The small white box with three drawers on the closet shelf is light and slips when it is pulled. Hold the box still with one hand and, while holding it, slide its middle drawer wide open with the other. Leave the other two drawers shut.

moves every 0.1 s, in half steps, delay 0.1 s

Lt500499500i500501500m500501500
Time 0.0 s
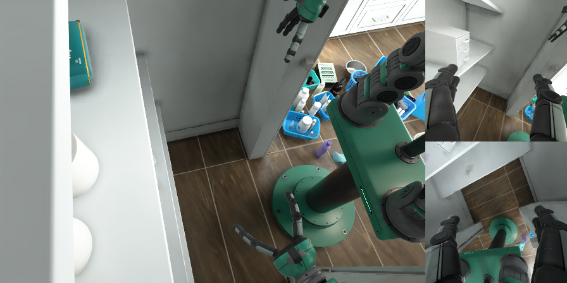C565 R558642399468593481508522597126t500425646i512574647m488574647e641566398 L535661278453520586584480550126t500575645i512426647m488426647e606602241

R489506493500496502500t500506500i500494500m500494500 L491500502498498501500t500494500i500506500m500506500
R473516483501488504500t500512500i500489500m500489500 L480500507495498503500t500488500i500512500m500512500
R455528473502478509500i500489500m500489500 L468498515493496502500t500488500i500512500m500512500
R441536463501472513500t500510499i500489499m500489499 L458498521493494504500t500490500i500511500m500511500
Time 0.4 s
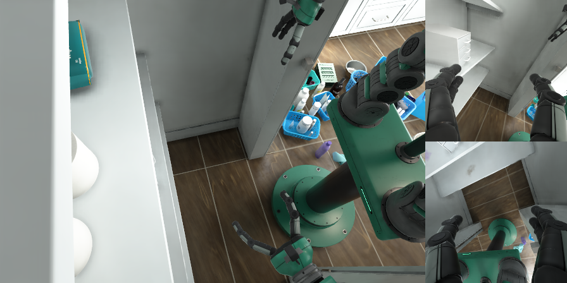C565 R553645396467592479499522598112t500435646i512564647m488564647e637567400 L532661280452522585584482552111t500565646i512437647m488437647e604602243

R430540457504468517500t500507500i500489500m500489500 L451498523490492506500t500493500i500511500m500511500
R425544451507464520500t500506500i500489500m500489500 L445498524488490505500t500495500i500511500m500511500
R421546450512460526500t500505500i500488500m500488500 L441498525486486505500t500495500i500510500m500510500
R422544448516456528500t500506500i500489500m500489500 L440498527488486507500t500494500i500504500m500504500
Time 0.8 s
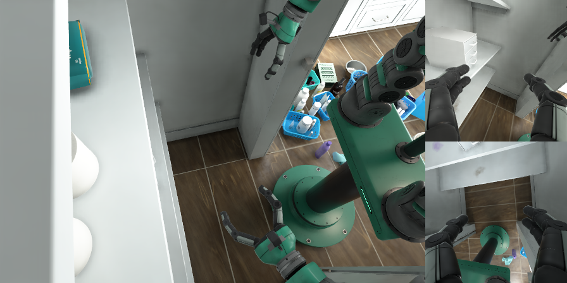C565 R537654387462589475472515595091t500443646i512551647m488551647e624571403 L520661285446526580581490558091t500557646i512449647m488449647e601601249

R420544448521454532500t500507500i500489500m500489500 L441498525488484507500t500493500i500503500m500503500e485494548
R418544448523454534500t500508500i500488500m500488500 L441498525486484505500t500500501i500503500m500503500
R419544450526452537500t500509500i500488500m500488500 L442498527486484505500t500491501i500512500m500512500
R421542450530452540500t500509500i500488500m500488500 L442496527488482505500t500498500i500501500m500501500
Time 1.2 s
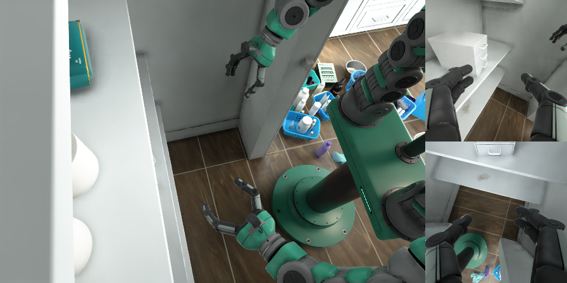C565 R520663376452584474441491580069t500451646i512538647m488538647e610577403 L508661290437530572575499566082t500553647i512454647m488454647e597600258

R422544448533452541500t500509500i500488500m500488500 L443498525488482505500t500495499i500503500m500503500
R420546448535452543500t500509500i500488500m500488500 L441500525489482504500t500500499i500495500m500495500
R420544448535452543500t500511500i500489500m500489500 L443500525489482504500t500500499
R419542450535452543500t500512500i500494500m500494500 L444502526489480504500
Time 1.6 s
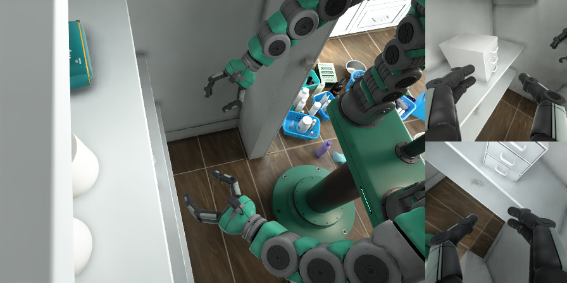C565 R503672365439575474425456550045t500462646i512525647m488525647e597586399 L495660295429533562567506574078t500549646i512454647m488454647e593599266

R419542450536454546500t500512500i500496500m500496500 L443504525489480504500
R419540452534458547500t500512500 L444504526491480502500e481504553
R423540453530462546500t500504499i500495499m500495499 L445502522493480502500
R424538455528464548500t500512496i500489497m500489497 L447502522493478502500
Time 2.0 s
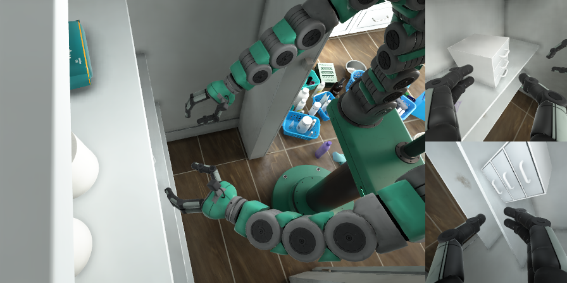C565 R486681355427561470434426513028t500475646i512521647m488521647e582598395 L483661300421535550557512581079t500549645i512453647m488453647e589600276

R428534458524466547500t500503499i500499499m500499499 L451502523496478501500
R433532463518468545500t500502501i500503501m500503501 L454502520496478499500
R444524468512472544500t500498502e438570502 L459502517499476498500
R451524474504476542500e442570503 L466502514501476496500
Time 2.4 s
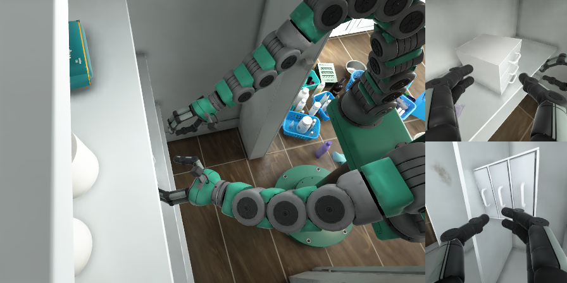C565 R471687346418540459462408487024t500478645i512520647m488520647e568612394 L472662304414537535543513589079t500549645i512452647m488452647e585601284

R467514482501482531500i500501500m500501500e457554506 L477502509503480497500
R485508492500490516500
hold
hold
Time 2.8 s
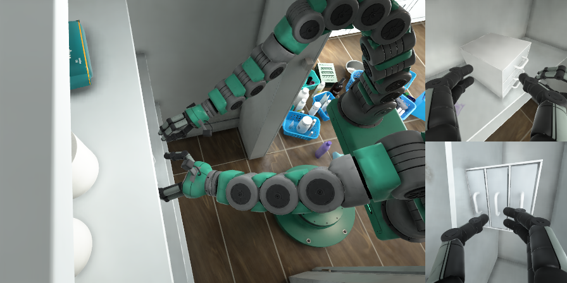C565 R468689345417531454473405484025t500478646i512520647m488520647e563619395 L470662305412538530537512592079t500549645i512452647m488452647e584602288

hold
hold
R491502496 L476500507
R481508491 L449502517
R475512486 L424506527
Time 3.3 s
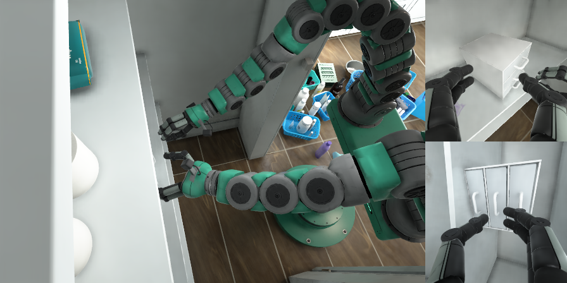C565 R466689344417531453473405484025t500478646i512520647m488520647e562620394 L465662307413538531537512592079t500549645i512452647m488452647e581603288

R471514485 L408504533
R469516484 L404504533
R469516482 L410508532
R471510485 L428506524
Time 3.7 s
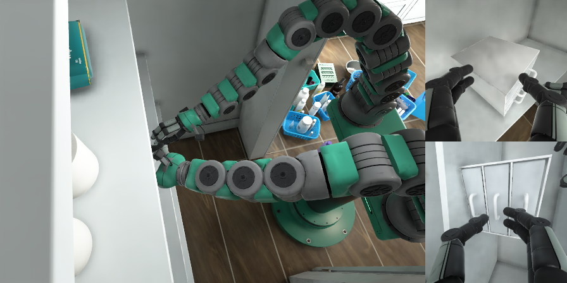C565 R460692340417531453473405484025t500478646i512520647m488520647e557624390 L447664313413539530537512592079t500549645i512452647m488452647e566613292

R473508485 L448508519
R479510487 L469510509
R482512490 L484514506
R487508493 L493516502
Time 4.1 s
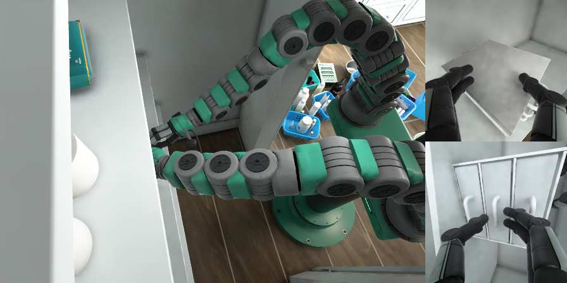C565 R455694338417531453473405484025t500478646i512520647m488520647e553627388 L440666316413538530537512592079t500549645i512452647m488452647e560619293

R491502494 L496516499
R495498497
L499510498
hold
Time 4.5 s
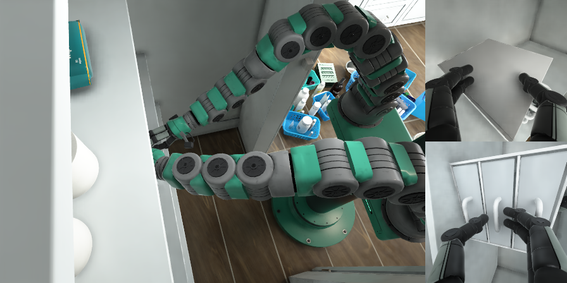C565 R454695337417531453473405484025t500478646i512520647m488520647e552628387 L440667316413537531537510592079t500549645i512452647m488452647e560620292

hold
Rt500503500i500497500m500497500
Rt500505500i500495500m500495500
Rt500505500
Rt500505500i500495500m500495500 Lt500501500m500499499
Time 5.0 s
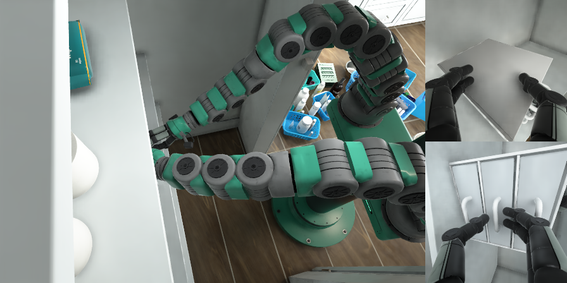C565 R454695337417531454473405485019t500481646i512517647m488517647e552628387 L440667316412537531537510592079t500549645i512452647m488452647e560620292

Rt500505500i500495500m500495500
Rt500505500i500495500m500495500
Rt500505500i500495500m500495500 Lt500501501
Rt500505500i500495500m500495500
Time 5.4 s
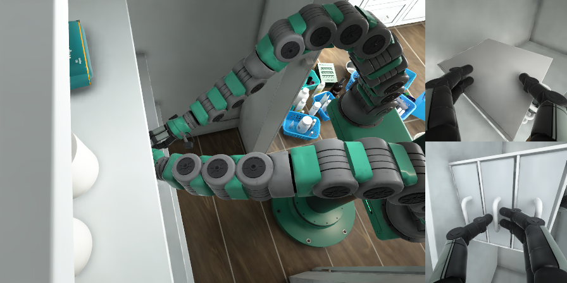C565 R454695337417531454473405484008t500487646i512512647m488512647e552628387 L440668316412537531537510592080t500549645i512452647m488452646e560620292

Rt500501500i500495500m500495500
Ri500494500m500499500
Rt500511495i500493497m500493497 Lm500500501
R498502500t500521489i500486493m500486493
R500502500t500529483i500480488m500479489
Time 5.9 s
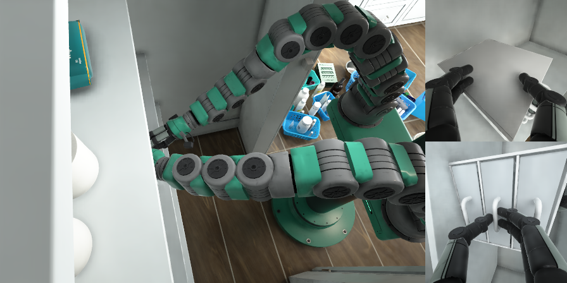C565 R453695337417531453473405484002t500490645i512508647m488509646e552628386 L440667316413537531537510592080t500549646i512452647m488452647e560620292

R511500507t500526484i500481489
R525500514i500481490
R540494524t500521488m500487493 Lm500501500
R550494531i500488494 Lt500500499
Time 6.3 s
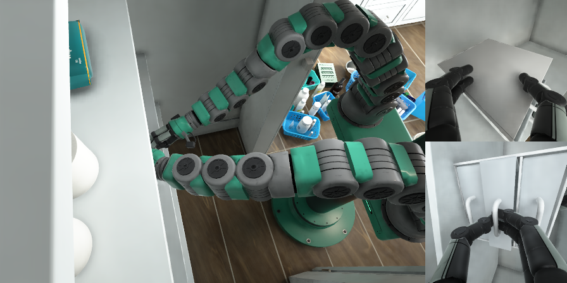C565 R457695339417531454473405484000t500495643i512501643m488501643e555627389 L440667316413537531537510592080t500549646i512452647m488451647e560620292

R556494532
R558494532
R558496532
R556496532
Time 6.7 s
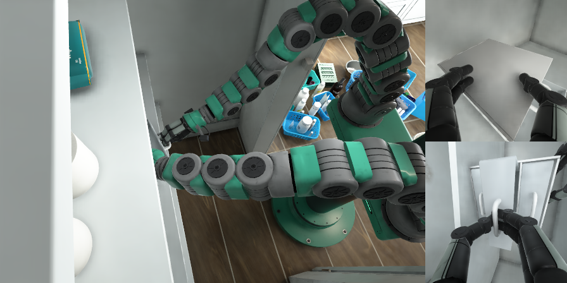C565 R470695346417531454473405485000t500495643i512500643m488501643e562623395 L440667316412537531537510592080t500549645i512452647m488452647e560620292

R552498531
R545496527 Lt500500501
R536496521
R527496515i500488493
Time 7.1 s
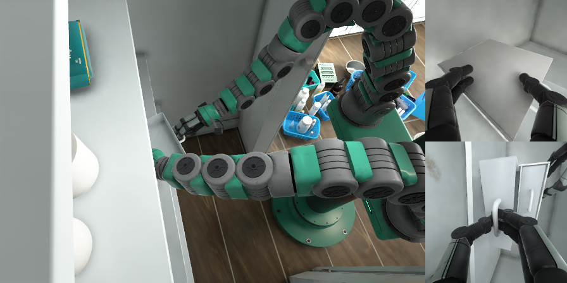C565 R479695351417531454473405485000t500495643i512500643m488501643e567620400 L440667316412537531537510592080t500549645i512452647m488452647e560620292

R515496508
Lm500501499
hold
hold
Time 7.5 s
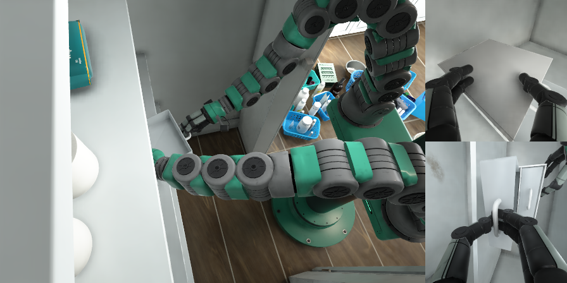C565 R482695353417531454473405485000t500495643i512500643m488501643e569620401 L440667316412537531537510592080t500549646i512452647m488452646e560620292

R503498503t500511495i500494497m500494497
R505498505t500499500i500499500m500499500
R507498506i500501500m500501500 Lm500500501
R507498504t500499499i500502500m500502500
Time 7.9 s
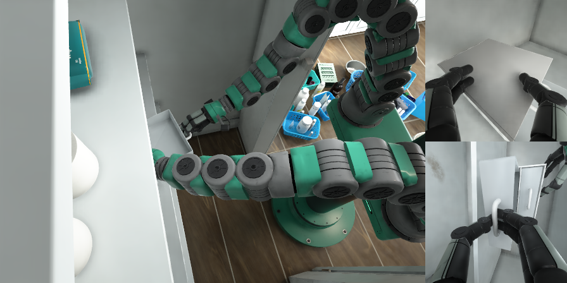C565 R482695353417531454473405485000t500492644i512501644m488501644e569619401 L440667316412537531537510592080t500549646i512452647m488453646e560620292

R507500504t500500499i500503500m500503500 Lm500499501
R507500504t500499499i500503500m500503500
R509500504t500492500i500512501m500511501
R511502505t500483500i500518502m500518502
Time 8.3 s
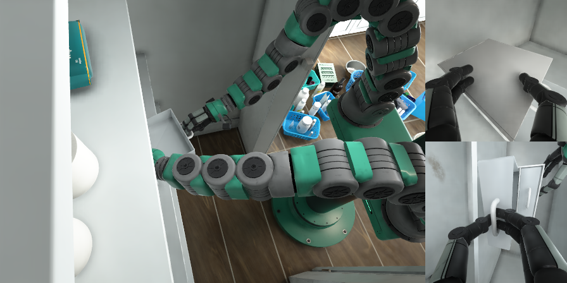C565 R484695354417531454473405485000t500489644i512505644m488505644e570619402 L440667316412537531537510592080t500549646i512452647m488452647e560620292

R517502508t500474501i500523503m500523503
R522502511t500477501i500524502m500524502 L499508498
R523498514501502496500t500481501i500522501m500522501 L499498498
R525496514501504494500t500491500i500516500 L501486496m500499500
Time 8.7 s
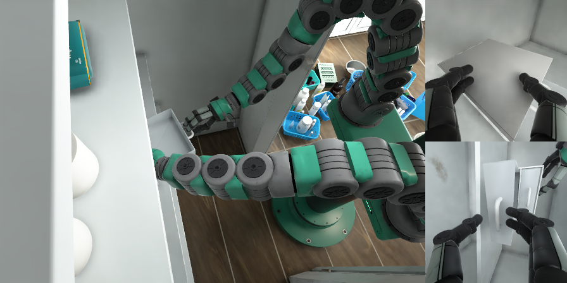C565 R489695357417532455471405485056t500461645i512534646m488534647e573617404 L440667316413538531537511592080t500549646i512452647m488452647e560620292

R531494518504506491500m500509500 L516478494t500499500
R537496519507506489500t500499500 L536476486
R539494519507506487500 L563484478499500498500
R537490519505506487500 L585492471497500495500
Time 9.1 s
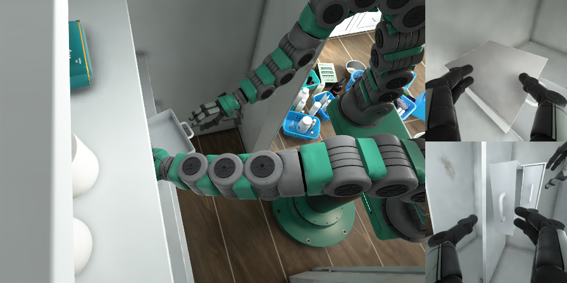C565 R497694361418540460464408482064t500459645i512540646m488540647e580611403 L449663312413538530537512592080t500549646i512452647m488452647e566613291

R536486521505506487500 L600496468497500495500e577444488
R534486520505506489500 L604502467498500493500e579448488
R533486518505508489500 L605500465e577452486
R529486517505506489500 L596498469498502493500e573458487
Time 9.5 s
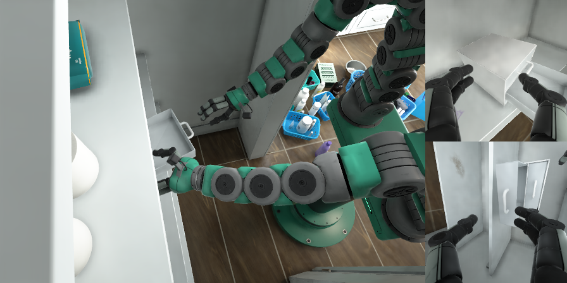C565 R503692365419547464457412482064t500459645i512540646m488540647e589605403 L468662306413539529536512592080t500549646i512452647m488452647e582602288

R522488511504504491500 L576500475
R517494508503504495500 L555500484
R509496504503502497500 L530502493
hold
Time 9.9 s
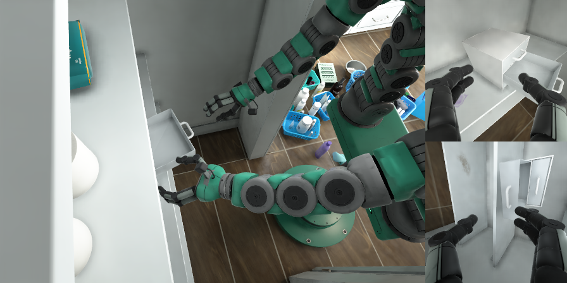C565 R507690367421551467452414481064t500459645i512540646m488540647e594601402 L480662302414541529537512592080t500549646i512452647m488452647e592597287

hold
hold
hold
hold
